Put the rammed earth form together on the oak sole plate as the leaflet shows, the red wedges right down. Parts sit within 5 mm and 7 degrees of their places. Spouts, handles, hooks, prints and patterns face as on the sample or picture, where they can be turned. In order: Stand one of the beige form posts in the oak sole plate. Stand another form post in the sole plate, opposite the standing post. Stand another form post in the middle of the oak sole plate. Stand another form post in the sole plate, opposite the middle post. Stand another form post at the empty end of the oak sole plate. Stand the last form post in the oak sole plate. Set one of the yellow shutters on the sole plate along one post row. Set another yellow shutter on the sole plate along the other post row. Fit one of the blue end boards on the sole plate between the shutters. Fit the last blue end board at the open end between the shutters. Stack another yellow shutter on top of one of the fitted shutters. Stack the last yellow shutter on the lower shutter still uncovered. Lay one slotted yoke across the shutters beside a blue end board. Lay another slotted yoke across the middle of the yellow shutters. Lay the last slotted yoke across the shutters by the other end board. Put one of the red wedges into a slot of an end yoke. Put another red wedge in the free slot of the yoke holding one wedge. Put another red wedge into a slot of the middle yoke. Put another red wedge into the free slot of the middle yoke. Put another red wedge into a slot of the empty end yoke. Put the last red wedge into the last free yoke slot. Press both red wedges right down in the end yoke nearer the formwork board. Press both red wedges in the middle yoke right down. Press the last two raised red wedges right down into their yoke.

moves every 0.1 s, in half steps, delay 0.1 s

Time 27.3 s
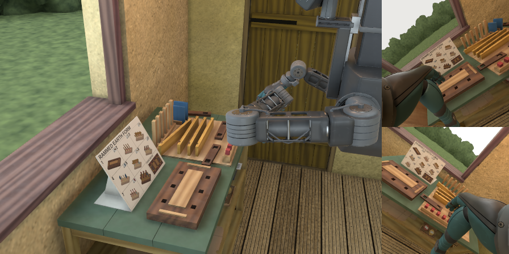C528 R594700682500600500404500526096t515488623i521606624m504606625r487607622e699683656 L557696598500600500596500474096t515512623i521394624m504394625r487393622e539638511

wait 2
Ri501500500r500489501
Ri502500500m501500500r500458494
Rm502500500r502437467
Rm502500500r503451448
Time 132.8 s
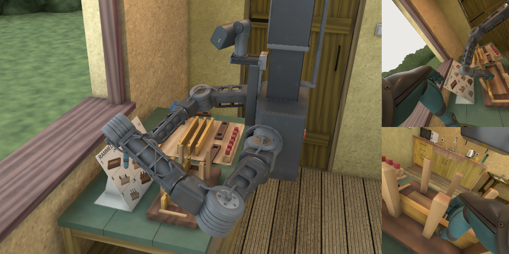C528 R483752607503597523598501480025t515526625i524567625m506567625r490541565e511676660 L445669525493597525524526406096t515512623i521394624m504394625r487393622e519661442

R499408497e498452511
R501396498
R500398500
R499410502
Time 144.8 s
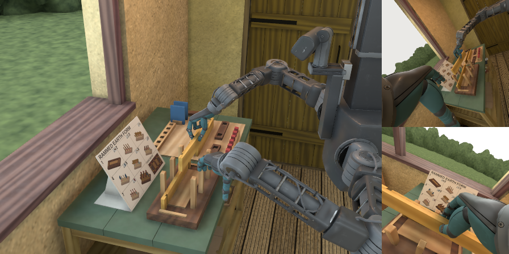C528 R507710614494598479404500528010t515534624i523559625m506559625r490542556e596657685 L519669485489597524540526412096t515512623i521394624m504394625r487393622e606661416

R504532498
R500516500
hold
hold
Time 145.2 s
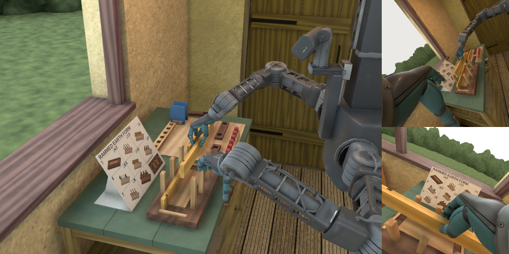C528 R507713614494598479404500528010t515534624i523559625m506559625r490542556e596659685 L519669485489597524540526412096t515512623i521394624m504394625r487393622e606661416

hold
hold
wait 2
R501526498504500498500
R500554496508498498500
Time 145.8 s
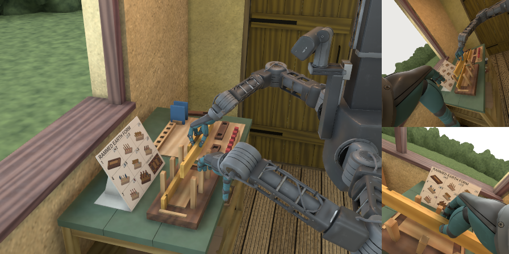C528 R507717614495598481404500528010t515534624i523559625m506559625r490542556e595659685 L519669485489597524540526412096t515512623i521394624m504394625r487393622e606661416

R500576496e483520489
R500584500503500499500e487522491
R501588503
R502586501
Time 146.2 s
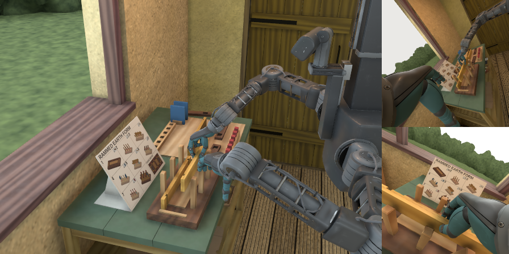C528 R507733614495599484404500527010t515534624i523559625m506559625r490542556e592664683 L519669485489597524540526412096t515512623i521394624m504394625r487393622e606662416

R503578499
R506570499
R506552499e494520494
R504536498e493510493
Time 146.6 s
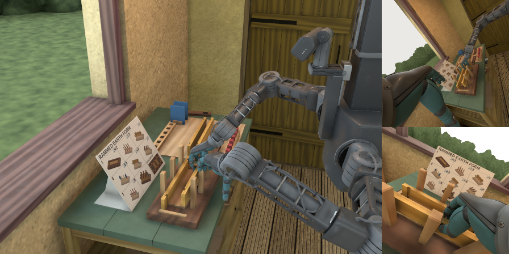C528 R508747614495598483404500527010t515534624i523559625m506559625r490542556e591671682 L519669485489597524540526412096t515512623i521394624m504394625r487393622e606662416

R501516498
R502506501
hold
hold
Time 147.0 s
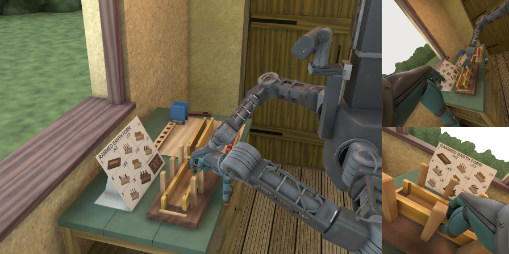C528 R508750613495598483404500527010t515534624i523559625m506559625r490542556e590671681 L519669485489597524540526412096t515512623i521394624m504394625r487393622e606662416

hold
hold
hold
hold
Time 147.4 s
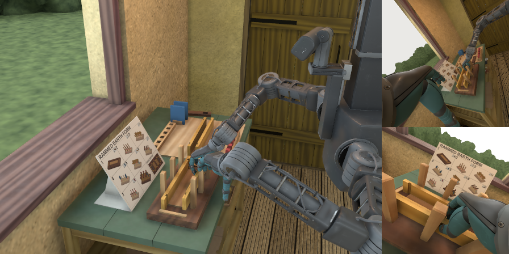C528 R508750613495598483404500527010t515534624i523559625m506559625r490542556e590671681 L519669485489597524540526412096t515512623i521394624m504394625r487393622e606662416

hold
R497498501
hold
hold
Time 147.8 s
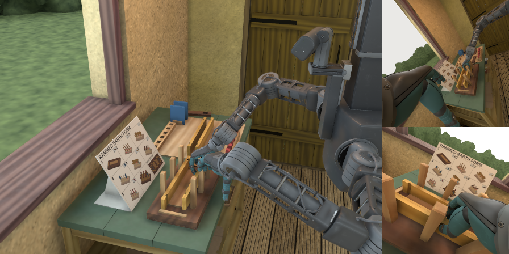C528 R508750613495598483404500527010t515534624i523559625m506559625r490542556e590671681 L519669485489597524540526412096t515512623i521394624m504394625r487393622e606662416

hold
R498508496502500494500
R498516492504500491500
R498516492503500492500
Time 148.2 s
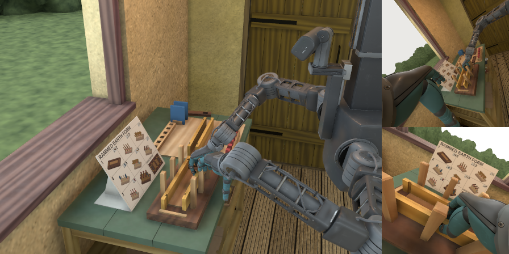C528 R508752613499599485404503527010t515534624i523559625m506559625r490542556e588672680 L519669485489597524540526412096t515512623i521394624m504394625r487393622e606662416

R499514497
R499510497
R499506494
R498504496499500502500
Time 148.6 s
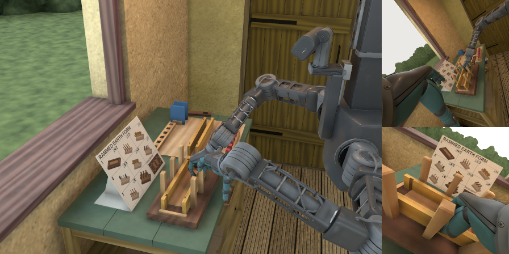C528 R508754612500599485404504527010t515534624i523559625m506559625r490542556e587673678 L519669485489597524540526412096t515512623i521394624m504394625r487393622e606662416

R500504500498500503500
R502504501t505528488i498486495r500501500
R502504501498500503500
R499502502
